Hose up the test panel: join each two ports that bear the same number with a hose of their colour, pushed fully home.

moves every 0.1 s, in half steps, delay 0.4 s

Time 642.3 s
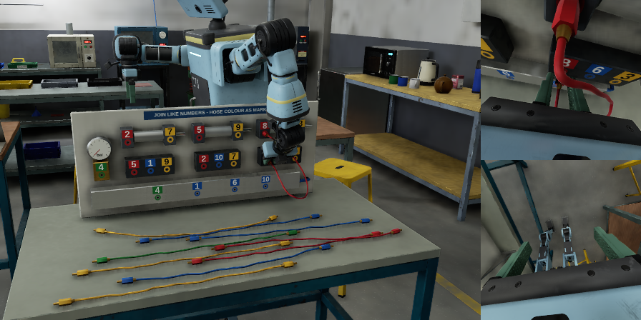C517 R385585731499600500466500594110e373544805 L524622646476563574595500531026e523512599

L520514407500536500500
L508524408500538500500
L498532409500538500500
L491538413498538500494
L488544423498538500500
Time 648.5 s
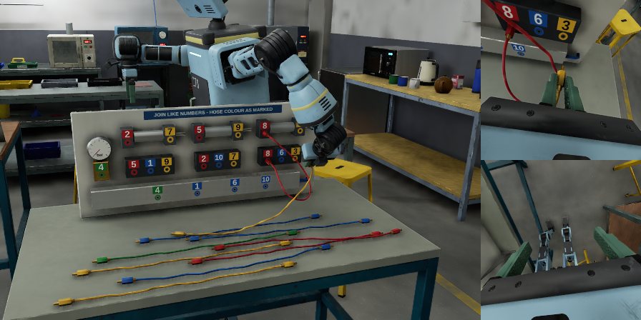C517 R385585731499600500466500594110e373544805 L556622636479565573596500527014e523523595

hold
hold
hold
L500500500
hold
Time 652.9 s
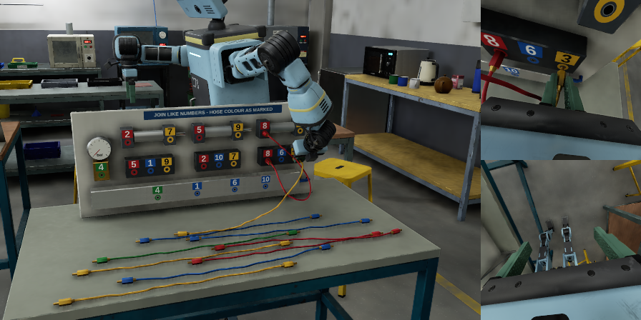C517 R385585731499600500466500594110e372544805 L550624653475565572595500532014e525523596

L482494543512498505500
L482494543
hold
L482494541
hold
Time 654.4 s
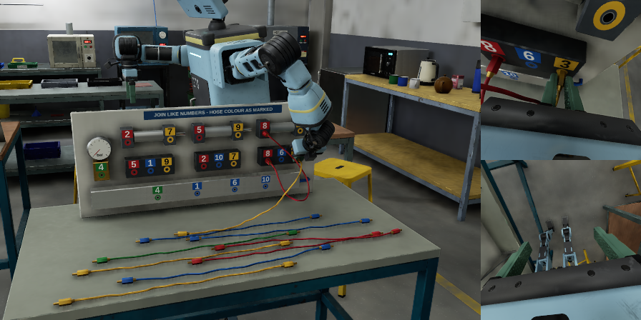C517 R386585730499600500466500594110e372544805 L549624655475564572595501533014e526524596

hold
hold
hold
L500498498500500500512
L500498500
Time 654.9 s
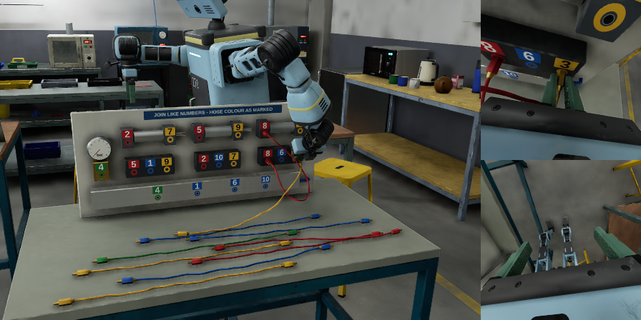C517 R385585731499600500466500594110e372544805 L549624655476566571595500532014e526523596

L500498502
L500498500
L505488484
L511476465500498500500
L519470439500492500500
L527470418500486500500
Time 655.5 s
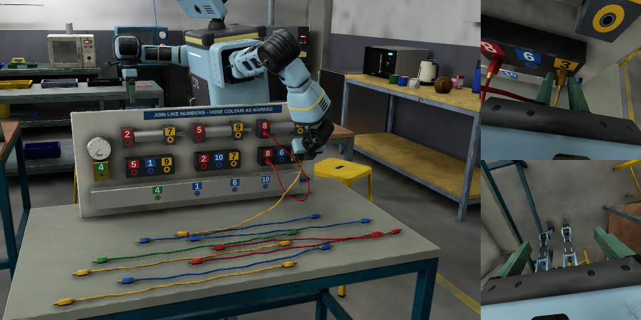C517 R385585731499600500466500594110e372544805 L549623656476566571595500532026e525523596

L530480406502480500500
L530492404502474500500
L526500404500470500500
L516504403498468500500
L495510411500466500500
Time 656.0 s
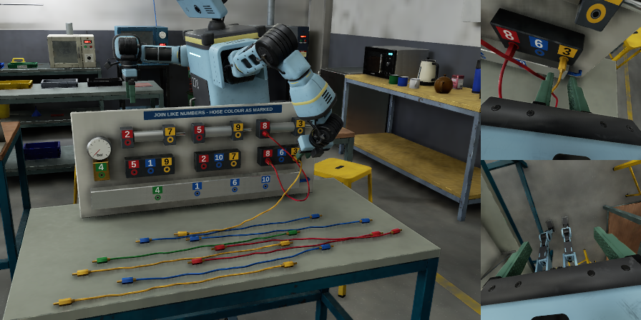C517 R385585731499600500466500594110e372544805 L553617643472566570593500537026e524519597

L471516421500464500500
L443522437498464500500
L422526451498466500500
L409526464500468500500
L404526470500468500500
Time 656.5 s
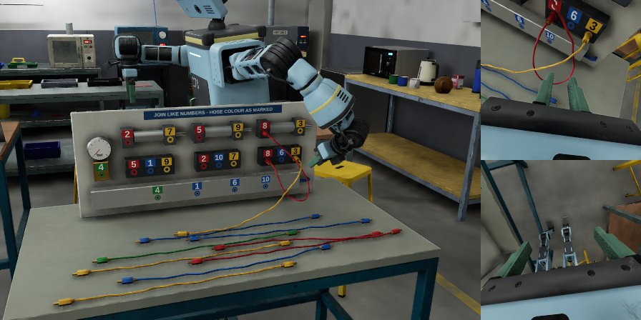C517 R385585731499600500466500594110e372544805 L558617616453565560579500562026e528529595

L402526472498468500500
L402528474498470500500
L404528472498470500500
L404526472500470500500
L402526472500470500500
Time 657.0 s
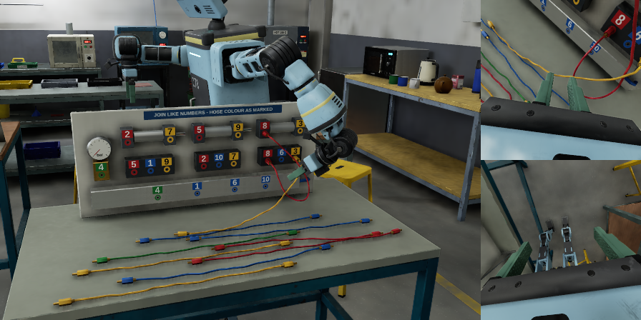C517 R385585731499600500466500594110e372544805 L537623603436565542555500583026e527527596

L402526472498470500492
L404526472498470500500
L404526472500470500500
L404526472500470500500
L404526472498470500500
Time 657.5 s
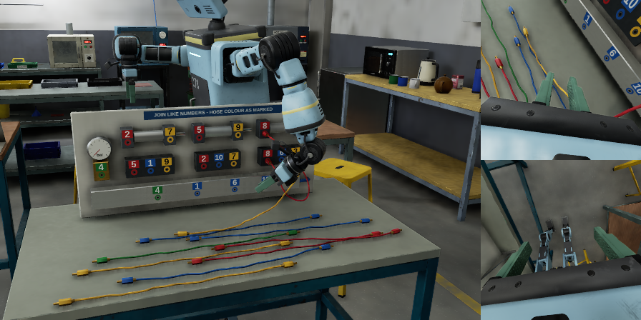C517 R385585731499600500466500594110e372544805 L510630596427565522529500596026e526522596

L404526472498470500500
L406526472498470500500
L418522475500474500500
L431518480500478500500
L449514484498482500500
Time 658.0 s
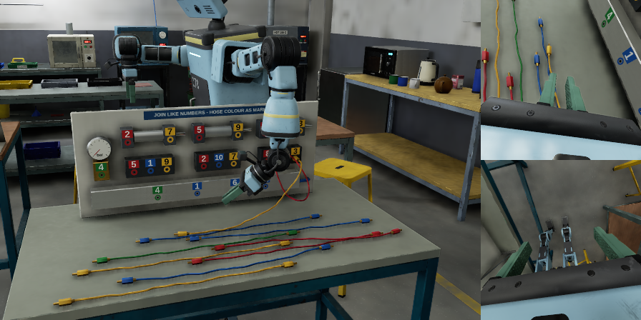C517 R385585731499600500466500594110e372544805 L483637588424565500501500600018e527525596

L463510489500488500500
L480506494500494500500
hold
hold
L494516499500502500500
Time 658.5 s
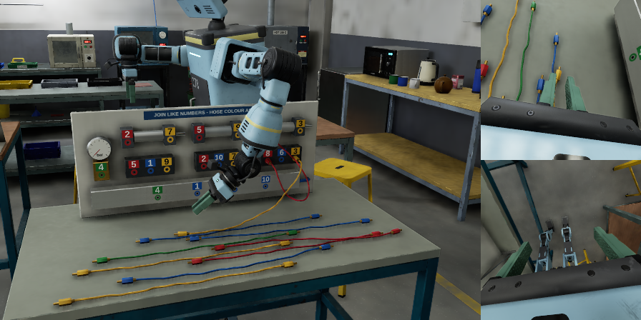C517 R385585731499600500466500594110e372544805 L462643582426565483478500597018e527534594

L486534497500506500500
L478554494500510500500
L476566494500510500500
L486554499
L496532500
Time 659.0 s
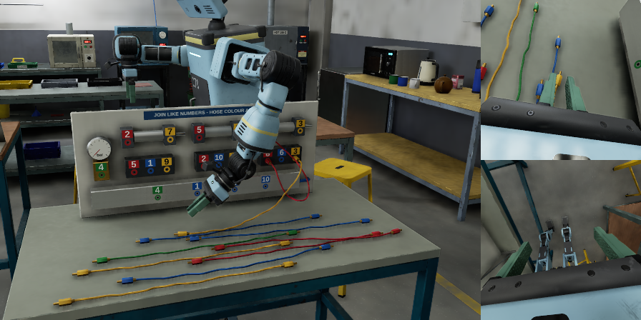C517 R385585731499600500466500594110e372544805 L459645581426565481476500597018e527537594

L500514500
hold
hold
L499500510
L496500518
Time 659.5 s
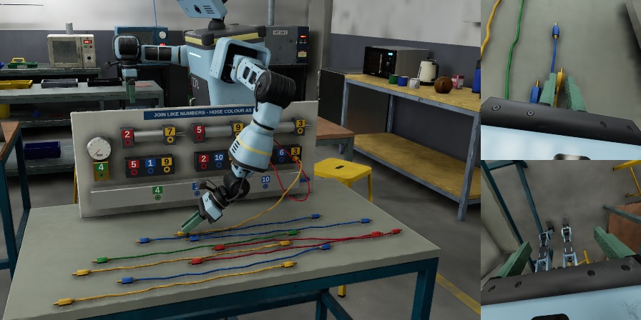C517 R385585731499600500466500594110e372544805 L454658580425564486482500598018e523551593

L496500520
L497502516
L499512510
L500522504
L500522504502502498482
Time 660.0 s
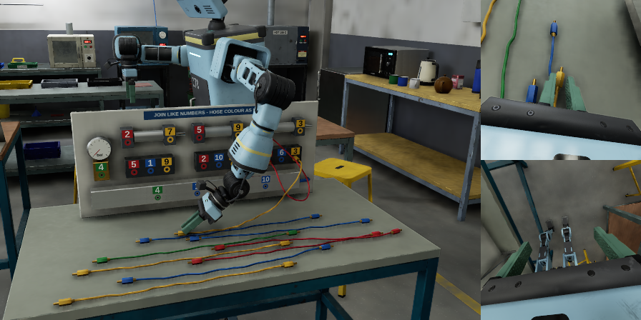C517 R385585731499600500466500594110e372544805 L454659582425565486482500598018e523551593

hold
R500500500 L500502498500500500503
hold
hold
hold
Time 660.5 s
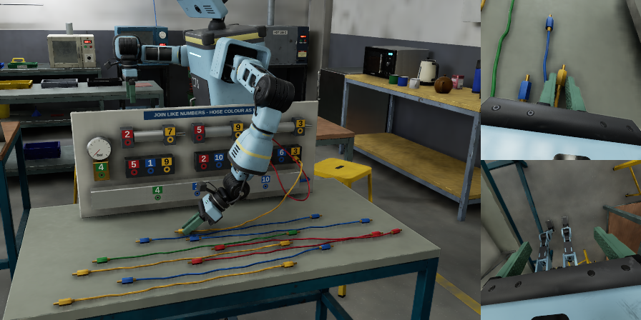C517 R385585731500600500466500594110e372544805 L454661584425565486482500598015e523554593

hold
L500500500500500500482
hold
hold
hold
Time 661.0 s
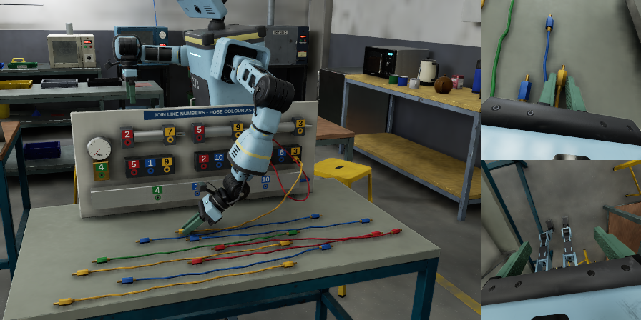C517 R385585731499600500466500594110e372544805 L454661584425564486482500598018e523554593

hold
hold
L502480500
L510456503
L529436511500508500500
L551428518500518500500
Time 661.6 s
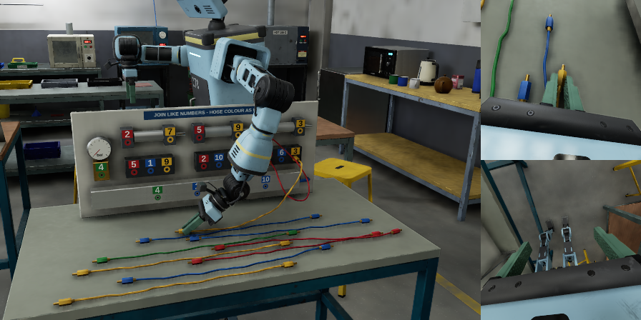C517 R385585731499600500466500594110e372544805 L454661584425564486482500598013e523554593

R500500500 L566430526500524500500
L576438531502528500500
L582444531502532500500
L584448531502532500500
L583448533502532500500
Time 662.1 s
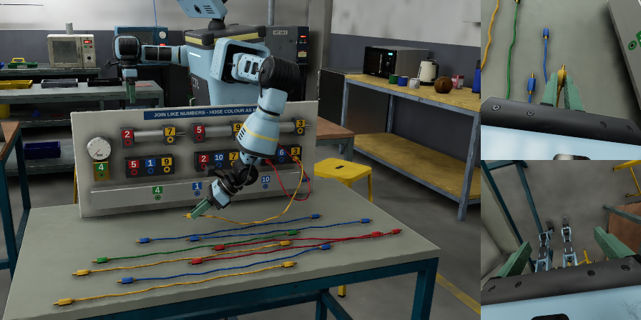C517 R385585731499600500466500594110e372544805 L462646587424565492490501599013e526540593

L583446533502532500500
L584446531502532500500
L584446531502532500500
L584446531502532500500
L584446531500532502500
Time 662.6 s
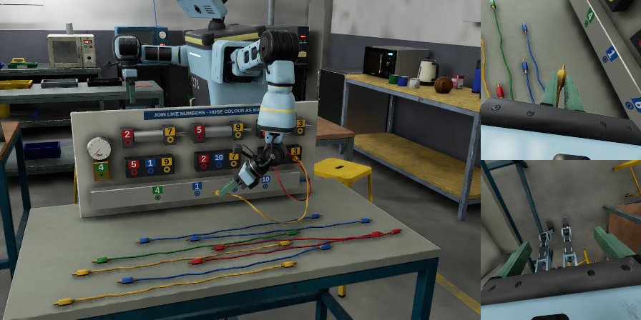C517 R385585731499600500466500594110e372544805 L485631596425565514519500598013e526521597

L584448531500532502500
L584448531502532500500
L584446531502530500500
L584446531502530500500
L586446531500532500500
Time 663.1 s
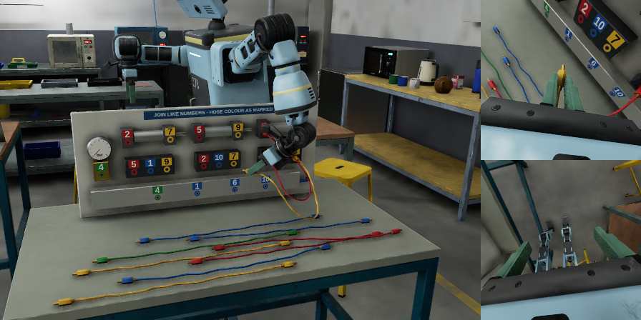C517 R385585731499600500466500594110e372544805 L508616604433565536548501588013e522510600

L585446533502532500500
L585450537502534500500
L582458545502534500500
L575474559502534500500
L568490570500534500500
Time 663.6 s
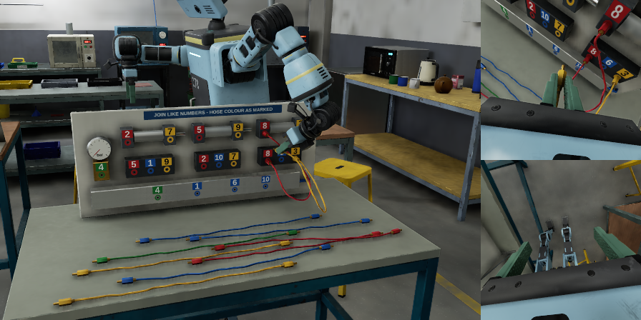C517 R385585731499600500466500594110e372544805 L532602613446565554571501570013e521504602

L553508583500534500500
L539518590500530500500
L517518584500520500500
L500512572500510500500
L491506553
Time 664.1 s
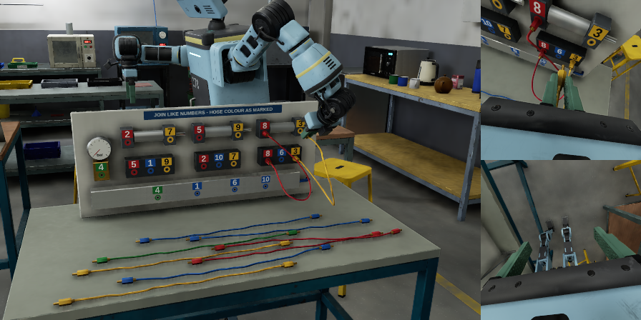C517 R385585731499600500466500594110e372544805 L553595629466565568590500544013e521502604

L489504537500502498500
L492502519
hold
hold
hold
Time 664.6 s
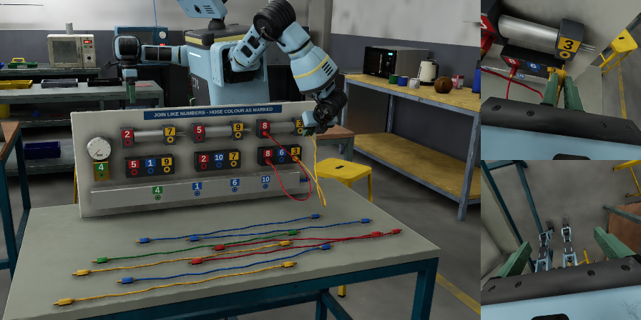C517 R385585731499600500466500594110e372544805 L556598648476565572595500532013e522501605

hold
hold
hold
hold
hold
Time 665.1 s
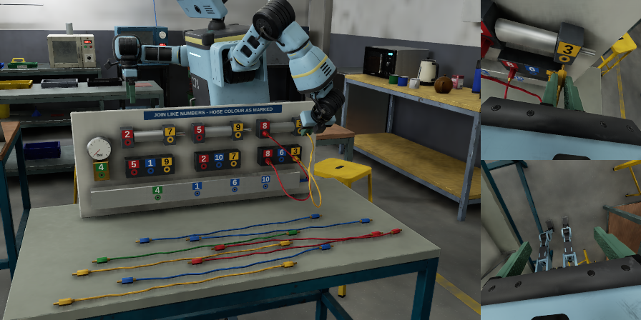C517 R385585731499600500466500594110e372544805 L555598650476565572595500531013e522501605

hold
hold
hold
L499502506
L499502512498500500500
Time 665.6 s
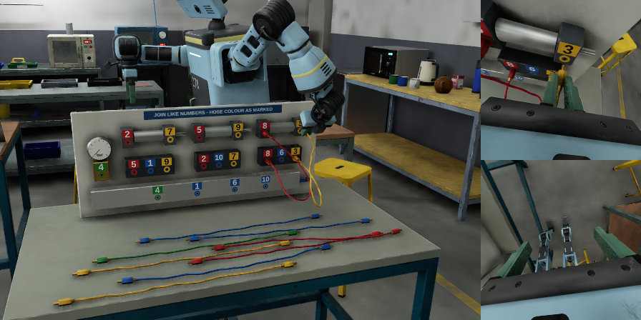C517 R385585731499600500466500594110e372544805 L555598650476565572595500531013e522501605

L497502512
L497500510
L495500512
L495500512
L495500514
L495500514502500500500
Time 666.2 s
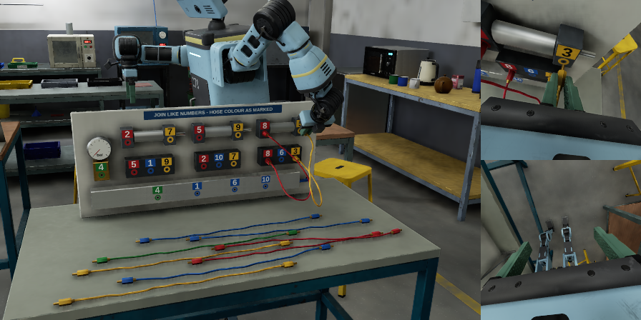C517 R385585731499600500466500594110e372544805 L554599652476565572595500531013e522501605

hold
L497498510
hold
hold
hold
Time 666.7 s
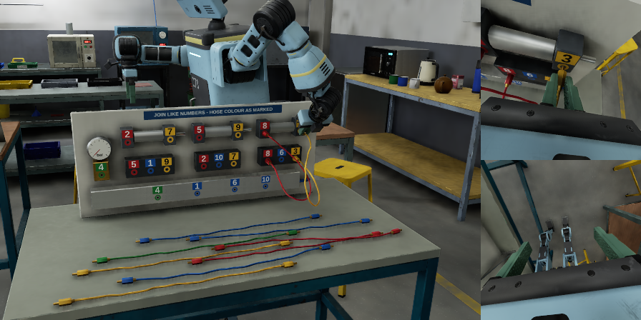C517 R385585731499600500466500594110e372544805 L554599655477565572595500531013e522500605

L492498519504500502500
L489498529508498505500
L487496533
L485496537510498505500
L483494539
L482494541
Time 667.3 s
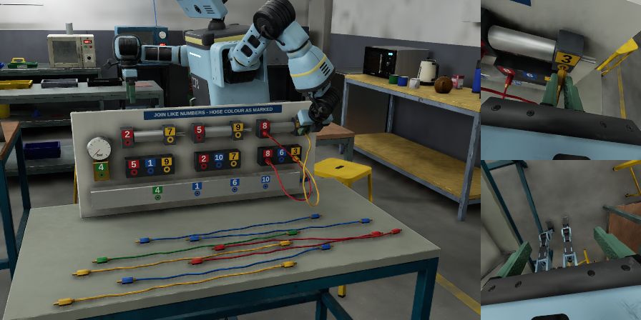C517 R385585731499600500466500594110e372544805 L553599655476565572595500531013e522500606

hold
hold
hold
hold
L482494541
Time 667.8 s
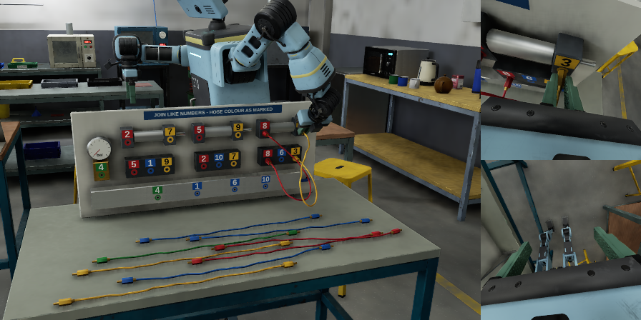C517 R386585730499600500466500594110e372544805 L553599657476565572595501532013e522500605

L482494545
L482494547512498505500
L482496543512498505500
L488496527508500503500
L495498512502500500500
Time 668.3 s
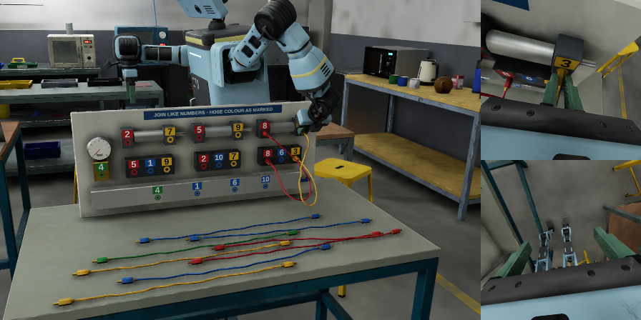C517 R386585730499600500466500594110e372544805 L553599657476565572595501532013e522500606

L500498504500500498500
L502500498
L502500498502502500500
hold
hold
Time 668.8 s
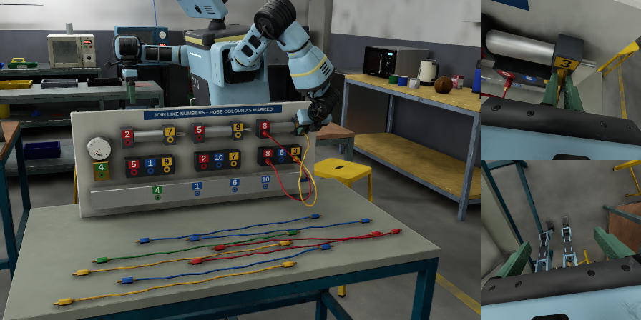C517 R386585730499600500466500594110e372544805 L553599657476566571595501532013e522500606

hold
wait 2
L502500498500500500514
L500500500
hold
L500496498
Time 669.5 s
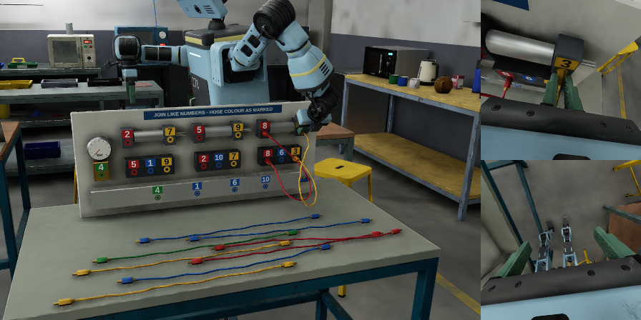C517 R385585731499600500466500594110e372544805 L553599657476566572595500531013e522500606

L505484484
L513474463500502500500
L522470436500512500500
L529472416502524500500
L532480412502532500500
